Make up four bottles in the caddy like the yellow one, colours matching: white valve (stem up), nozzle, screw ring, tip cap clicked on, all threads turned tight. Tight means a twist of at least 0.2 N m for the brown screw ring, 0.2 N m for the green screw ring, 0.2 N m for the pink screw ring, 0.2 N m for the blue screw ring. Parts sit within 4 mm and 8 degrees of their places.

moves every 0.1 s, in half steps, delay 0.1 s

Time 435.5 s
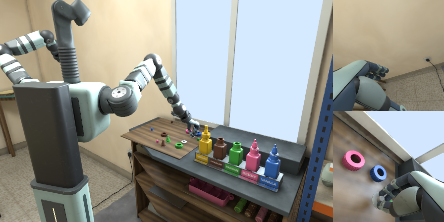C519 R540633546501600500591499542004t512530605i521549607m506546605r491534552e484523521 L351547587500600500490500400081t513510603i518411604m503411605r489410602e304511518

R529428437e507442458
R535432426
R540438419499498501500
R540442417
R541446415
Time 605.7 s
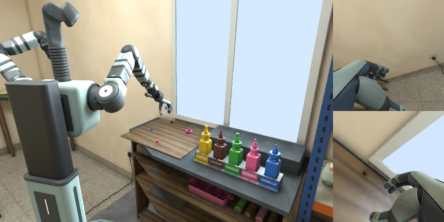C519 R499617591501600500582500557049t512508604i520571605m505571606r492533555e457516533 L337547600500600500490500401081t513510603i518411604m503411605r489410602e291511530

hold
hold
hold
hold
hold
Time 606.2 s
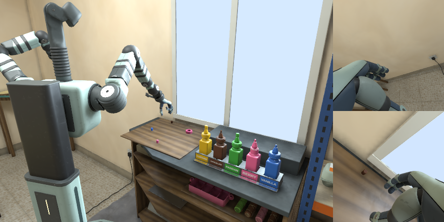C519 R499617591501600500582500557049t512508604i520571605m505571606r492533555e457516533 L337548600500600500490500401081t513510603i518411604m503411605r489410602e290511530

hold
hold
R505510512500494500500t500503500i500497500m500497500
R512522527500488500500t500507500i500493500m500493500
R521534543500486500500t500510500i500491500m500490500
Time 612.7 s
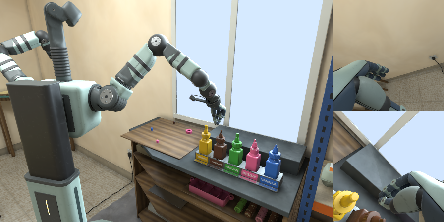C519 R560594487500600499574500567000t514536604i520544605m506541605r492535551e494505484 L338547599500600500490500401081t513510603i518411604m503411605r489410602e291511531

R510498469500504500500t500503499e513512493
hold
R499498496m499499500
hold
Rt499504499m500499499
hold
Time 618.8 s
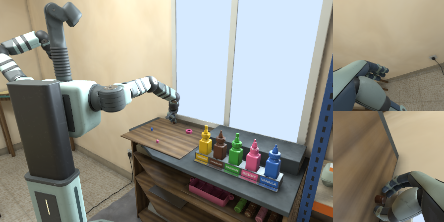C519 R513641613536590522447500585027t513519604i520559605m506560605r492533556e478556539 L338547600500600500490500401081t513510603i518411604m503411605r489410602e290511530

Rt500503500i500497500m500497500
Rt500504500i500495500m500495500
Ri500495500
Rt500504500i500495500m500495500
Ri500495500m500495500
Rt500503500i500495500m500495500
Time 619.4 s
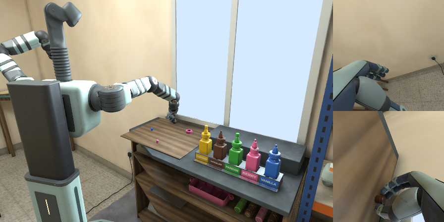C519 R513641613536590522447500585016t513524604i520553605m506553605r492533556e478556539 L338547600500600500490500401081t513510603i518411604m503411605r489410602e290511530

Rt500503500i500495500m500495500
Rt500503500i500495500m500495500
Rt500499500i500494500m500495500
Rt500502499i499498499m500499499
Rt501507498i499498498m499499498r500501498
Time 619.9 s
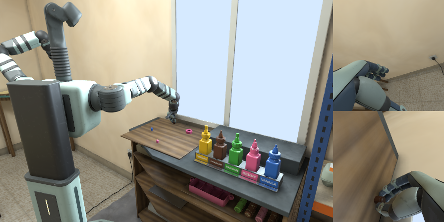C519 R513641613536590523447500585010t513524605i521547606m506547606r492533556e478556539 L338547600500600500490500401081t513510603i518411604m503411605r489410602e290511530

Rt501510498m499499499r500500497
Ri499498499
Rt500505499i499497499r500500498
Ri499496499m500497499r500500498
Rr500500498
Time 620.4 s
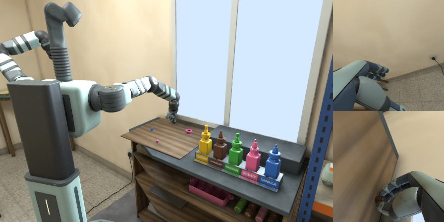C519 R513641613536590522447500585008t513527604i520549605m505548605r492534552e478556539 L338547600500600500490500401081t513510603i518411604m503411605r489410602e290511530

Rr500500498
R500494494
R499486490
R495482477t500506499r500501499
R490486457
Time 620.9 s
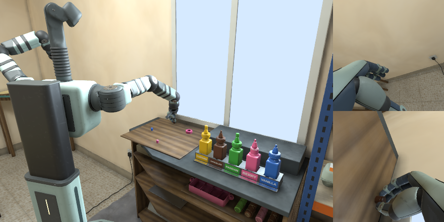C519 R513639612536590522447500585008t513527604i520548605m505548605r492534550e477552539 L338547600500600500490500401081t513510603i518411604m503411605r489410602e290511530

R489490450t500506498
R490494457r499501499
R491498467
R495500474
R498500483
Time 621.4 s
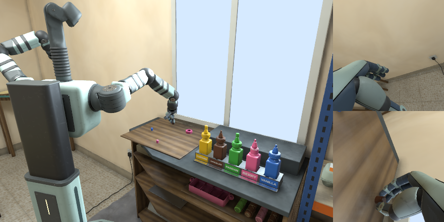C519 R510638602536590523447500585008t512527604i520548605m505548605r491535549e473545539 L338547600500600500490500401081t513510603i518411604m503411605r489410602e290511530

hold
hold
hold
R500506500500500503500
R500514500503500506500
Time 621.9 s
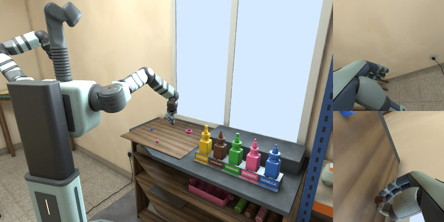C519 R510638600536591522447500585008t512527604i520548605m505548605r491536549e474545539 L338547600500600500490500401081t513510603i518411604m503411605r489410602e290511530

R501514499501500507500
R502510496501500507500
hold
hold
hold
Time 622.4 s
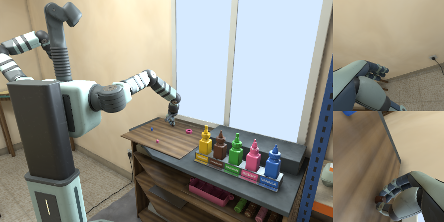C519 R510641600532592523447497585008t512527604i520548605m505548605r491536549e476548539 L338547600500600500490500401081t513510603i518411604m503411605r489410602e290511530

hold
R500498500500502500500t501505499 L500498497
Rt500502500i500499500m500499500
R499498499500504500500t500499500i500501500m500501500
hold
R500498497500502500500t500499500i500501500m500501500
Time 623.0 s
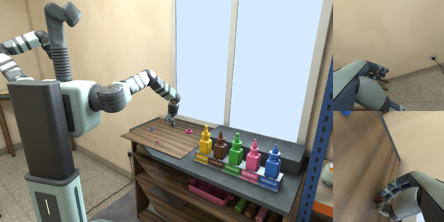C519 R510641601532592522449497586010t512526604i520549606m505548605r491536549e476547539 L338547600500600500490500401081t513510603i518411604m503411605r489410602e290511530

R500496497500508503500t500499500i500501500m500501500
R501494499499528517500t500497500i500503500m500503500
R503490503499550531500t500494500i500509500m500509500r500499502
R506484500497562538500t501494500i500509500m500509500r500499504
R506480500493566537500t501496500r500499504
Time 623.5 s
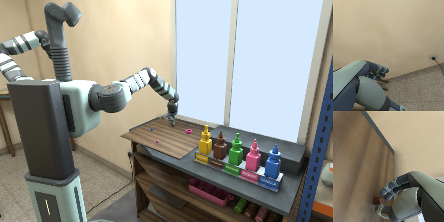C519 R510639601519597513480491598023t512520604i520556606m505556605r491535551e477543538 L338547600500600500490500401081t513510603i518411604m503411605r489410602e290511530

R504480502489566535500t500499500r501499504
R504484502488560531500
R503492500491538519500r500500502
hold
R501498499500502500500r500500501
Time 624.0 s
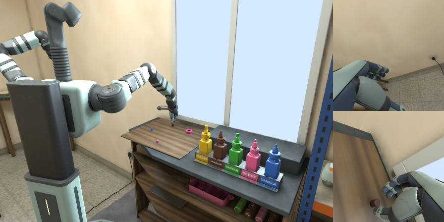C519 R511636601500600500523500597027t512519604i520559605m505559605r491534555e476539536 L338547600500600500490500401081t513510603i518411604m503411605r489410602e290511530

hold
R500500497t500502500i500498500m500498500
R499510496t500505500i500494500m500495500
R499522496m500495500
R500522497t500504500i500494500m500495500
R500516497t500504500i500494500m500495500
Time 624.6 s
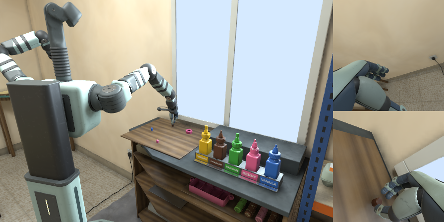C519 R511640600501600501523499597018t512523604i520554606m505554605r492534555e477541537 L338547600500600500490500401081t513510603i518411604m503411605r489410602e290511530

R500508497500500500500t500504500i500494500m500495500
Rt500504500i500494500m500494500
Rt501500500i500495500m500494500
Rt500499500i500499499m500494499
Rt501504499i499497499m500499499
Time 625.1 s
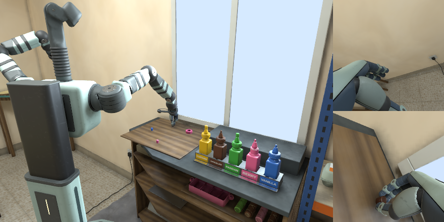C519 R511641600501600500523499597009t512525605i520547606m505547606r492534555e477542537 L338547599500600500490500401081t513510603i518411604m503411605r489410602e290511530

Rt501509498i499496499m500499499r500500498
Rt500508498m500500499
Rt500506499r500500497
R500496497
R506492486500504500500m500498499r500501498e497494500
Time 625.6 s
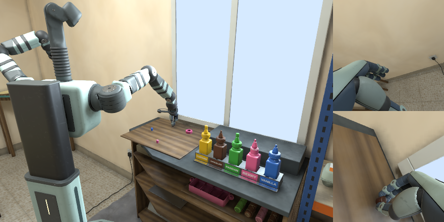C519 R511641600501600500523499597008t512527605i520547606m505547605r492534553e477542537 L338547600500600500490500401081t513510603i518411604m503411605r489410602e290511530

R515484469500506500500e499482496
R527472447500506500500
R539462431500506500500
R546458420500508500500t502506498r500500499
R549456414500508500500
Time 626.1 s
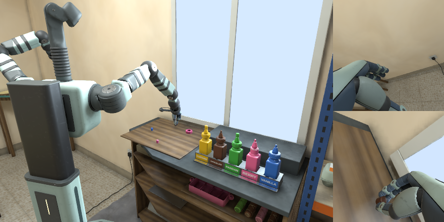C519 R518635588501600500528499596008t512527605i520547606m505547605r492535551e480532532 L338547600500600500490500401081t513510603i518411604m503411605r489410602e290511530

R549454411500506500500i499496498
R547454413500506500500
R547454413500506500500
R547454413499506501500
R547454413499508501500
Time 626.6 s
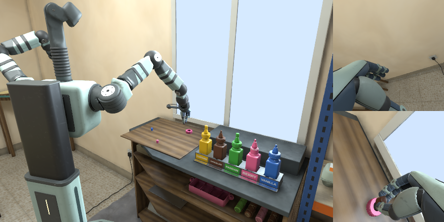C519 R531622565501600500534499594007t512527604i520547606m505547605r492535550e486520520 L338547600500600500490500401081t513510603i518411604m503411605r489410602e290511530

R549454414500508500500r500500499
R549454414500506500500t501507499
R547454413500506500500
R547454413500508500500
R547456413500508500500
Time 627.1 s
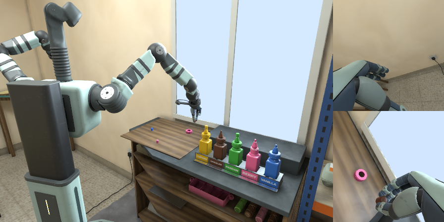C519 R543611544501600500540500592007t512527605i520547606m505547605r492535550e491513508 L338547599500600500490500401081t513510603i518411604m503411605r489410602e290511530

R547456413500506500500
R544458410500506500500
R542462407500508500500
R536468404500508500500
R531474401500508500500
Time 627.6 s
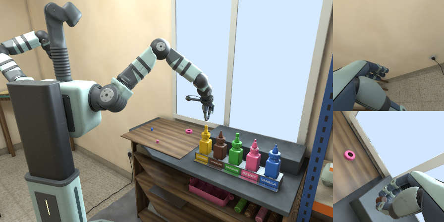C519 R557599518501600500547499588007t512527605i520547606m505547605r492535550e496509490 L338547599500600500490500401081t513510603i518411604m503411605r489410602e291511531

R527480396499506499500e514504457
R521486393499506499500e520514468
R515492396500508500500e522520474
R512496410500508500500e522520477
R508498427500508500500e515514475
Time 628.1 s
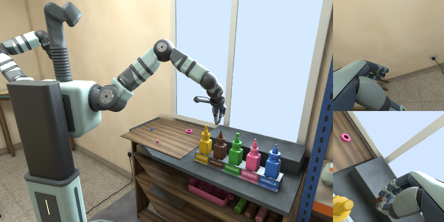C519 R563595490501600500553499585007t512527605i520547606m505547605r492535550e501512480 L338547599500600500490500401081t513510603i518411604m503411605r489410602e291511531

R505498446500506500500
R501498463500506500500
R501498480
hold
hold
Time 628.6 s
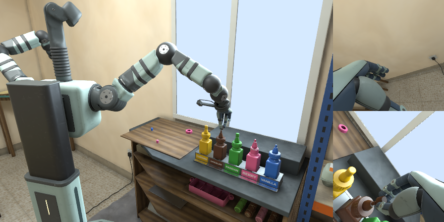C519 R564595480501600500557499582007t512527605i520547606m505547605r492535550e502513476 L338547599500600500490500401081t513510603i518411604m503411605r489410602e291511531

R497498500
hold
hold
R496498498
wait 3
R494498497
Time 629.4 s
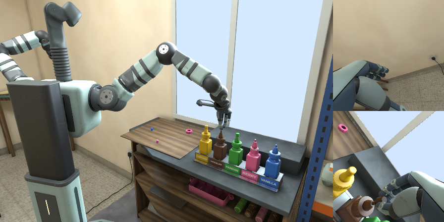C519 R564595480501600500557500582007t512527605i520547606m505547605r492535550e502513476 L338547599499600500490500401081t513510603i518411604m503411605r489410602e291511531

R493500495
R496502496
R497506497
R499510499
R497512500499500501500
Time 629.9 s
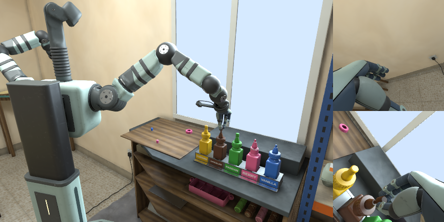C519 R564597479501600500557500582007t512527605i520547606m505547605r492535550e502513476 L338547599500600500490500401081t513510603i518411604m503411605r489410602e291511531

R497514500
R499512499
R497508497
hold
hold
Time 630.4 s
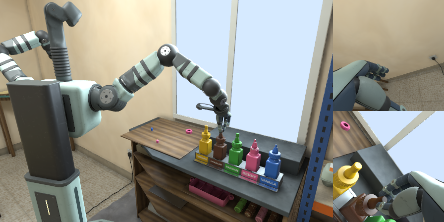C519 R564599479501600499557500582007t512527605i520547606m505547605r492535550e503514476 L338547599499600500490500401081t513510603i518411604m503411605r489410602e291511531

R499498499
Rt501505498i499497499m500499499
R499498499501502499500t500502500i500499500m500499500
R499498499501504499500t500499500i500501500m500501500
hold
R499498499500502500500t500499500i500501500m500501500
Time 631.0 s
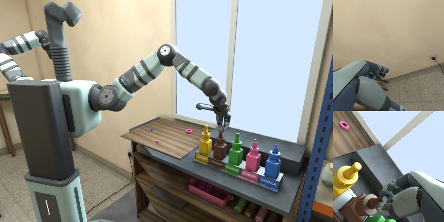C519 R564599479501600499558500582009t512526605i521548606m505548606r492535550e503514477 L338547599499600500490500401081t513510603i518411604m503411605r489410602e291511531

R499498499500504500500t500499500i500501500m500501500
R497496500t500497500i500503500m500503500
R497486500t500494500i500508500m500507500r500500502
R494472503t501493500i500510500m500510500r500499504
R481456518t501496500r500499504
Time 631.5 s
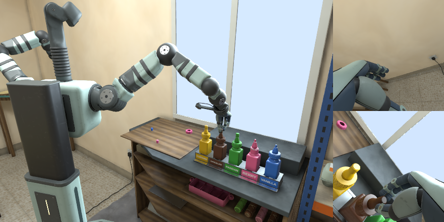C519 R564598480501600499560500580016t512523605i520552606m505552605r492535550e502513477 L338547599499600500490500401081t513510603i518411604m503411605r489410602e291511531

R463450537r500500503
R444464560r500500502
R431484575
R426502582500498500500r500500501
R426514582
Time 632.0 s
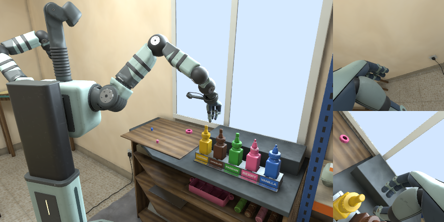C519 R551590494501600499559500580028t513519605i521559606m505559605r492534555e489503493 L338547600499600500490500401081t513510603i518411604m503411605r489410602e291511531

R426524579
R428530578
R429534577500498500500
R429538577
R432542577e451522570
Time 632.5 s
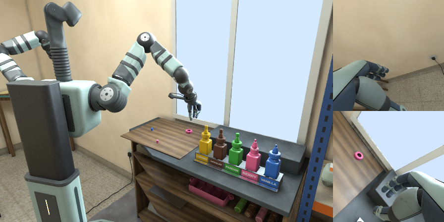C519 R531598516502600499558500581028t513519605i521559606m505559605r492534555e476503511 L338547599500600500490500401081t513510603i518411604m503411605r489410602e291511531

R432544577e446530572
R431544575e441532568
R431542575501498501500e434534564
R432542577
R432542577
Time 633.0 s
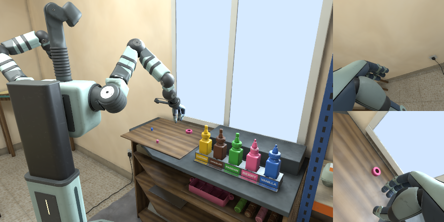C519 R514609535501600499557500582028t513519605i521559606m505559605r492534555e463510526 L338547600500600500490500401081t513510603i518411604m503411605r489410602e291511530

R431542575e422528537
R432544574e437512517
R433542575500498500500e452506507
R435540574e462506506
R444534563e480506505
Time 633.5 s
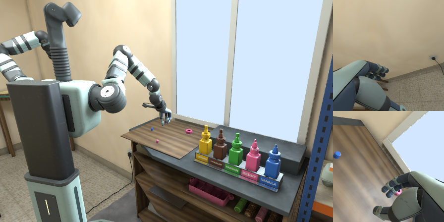C519 R496621556501600499556500583028t513519605i521559606m505559605r492534555e445516534 L338547600500600500490500401081t513510603i518411604m503411605r489410602e291511530

R456528549e493506504
R478516526e501504501
R494504505e503502500
R501498499
hold
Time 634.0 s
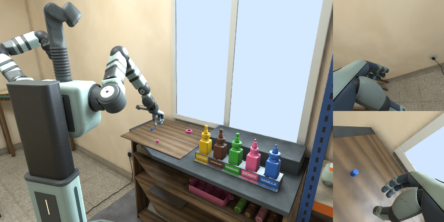C519 R486627567501600499556500583028t513519605i521559606m505559605r492534555e442517535 L338547600500600500490500401081t513510603i518411604m503411605r489410602e291511530

hold
hold
R503500497
R506500497
R506500497
hold
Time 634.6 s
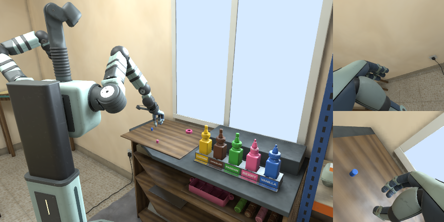C519 R486627568501600500556500583028t513519605i521559606m505559605r492534555e442517535 L338547600500600500490500401081t513510603i518411604m503411605r489410602e291511530

hold
hold
B499497500
B494486500
B488471501
B484462501
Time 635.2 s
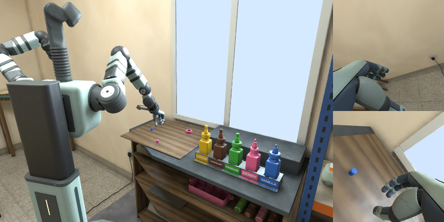C519 R488627566501600499556500583028t513519605i521559606m505559605r492534555e448517531 L339548598500600500490500401081t513510603i518411604m503411605r489410602e296511526

B484462500
B488471500
B495487500
hold
hold
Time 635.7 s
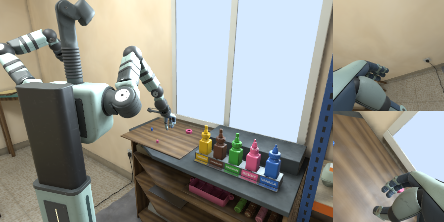C519 R503627554500600500556500583028t513519605i520559606m505559605r492534555e457517523 L355546586499600501490501401081t513510603i518411604m503411605r489410602e306511518

hold
hold
hold
hold
hold
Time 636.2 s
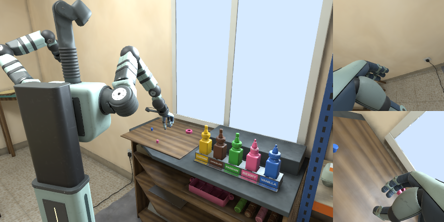C519 R501627555500600500556500583028t513519605i521559606m505559605r492534555e458517523 L353547587499600500490500401081t513510603i518411604m503411605r489410602e305511518

hold
hold
R487504512500502500500e499502501
R473510530e494504503
R454516551500504500500e498508504
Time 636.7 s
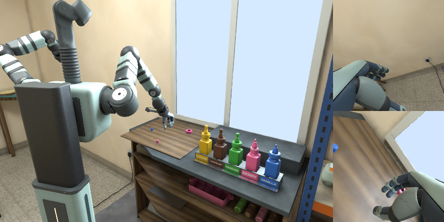C519 R499628558500600500556500583028t513519605i520559606m505559605r492534555e457517523 L352547588500600500490500401081t513510603i518411604m503411605r489410602e305511518

R441520566500504500500e507512507
R435522574500504500500e514520512
R435522571501504499500e518528516
R442518564503504500500e518532519
R451514553501504501500e515534519
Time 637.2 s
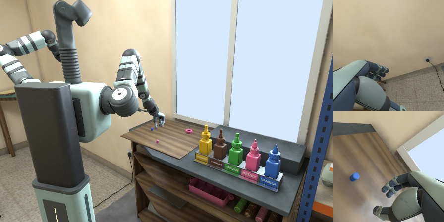C519 R484633575501600499559500581028t513519605i520559606m505559605r492534555e459521525 L352547588500600500490500401081t513510603i518411604m503411605r489410602e305511518

R463512540500504500500e509532516
R473508527500504500500e501526513
R487504515
hold
hold
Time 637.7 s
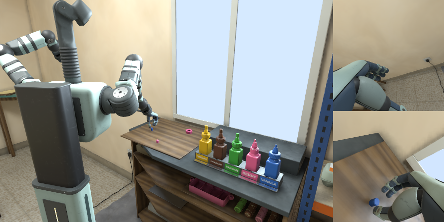C519 R475636585500600500562500579028t513519605i520559606m505559605r492534555e461527529 L352547588500600500490500401081t513510603i518411604m503411605r489410602e305511518

hold
hold
R500510497501500499500t500504500i499496500m500498500
R500522497t500507500i499493500m500495500
R500522497i500493500m500495500
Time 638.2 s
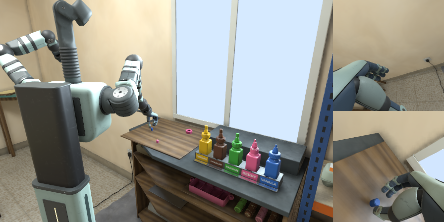C519 R475638585501600500561500579024t513521605i520557606m505558605r492534555e460529530 L352547588500600500490500401081t513510603i518411604m503411605r489410602e305511518

R503516497t500506500i500492500m500494500e514518506
R503508497t500506499i500493499m500494499
Rt500506499i500492499m500494499
Rt500501499i500497499m500495500
Rm500496500
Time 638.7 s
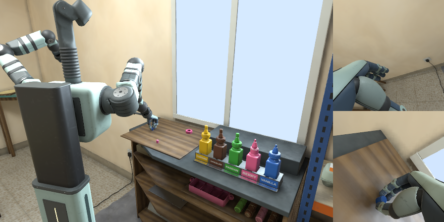C519 R475641585501600500561499579009t512527605i521548606m505550605r492534555e462531530 L352547588500600500490500401081t513510603i518411604m503411605r489410602e305511518

Rt501504499i499497499m500500499
Rt501509498i499495499m500500499r500500498
Rt501507498i499496499
Rt501506499r500500497
R503498497t501505499
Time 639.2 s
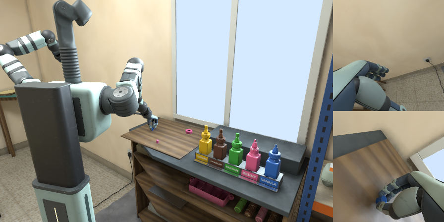C519 R475641585501600500561499579008t512528604i521547606m505549605r492534553e462531530 L352547588500600500490500401081t513510603i518411604m503411605r489410602e305511518

R510488490501504501500r500501498
R521476481501508501500
R542468463500508500500
R563466447500508500500
R576466438500510500500m500498499
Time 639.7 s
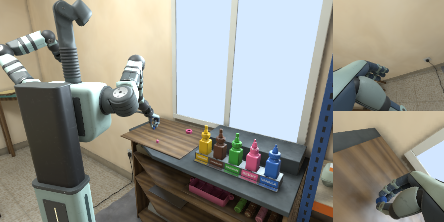C519 R480637581501600500565499576008t512528605i520547606m505549605r492535551e465527528 L352547588500600500490500401081t513510603i518411604m503411605r489410602e305511518

R582468432500510500500r500500499
R585468430500508500500
R583468431500508500500
R583468431500510500500
R585468430500510500500
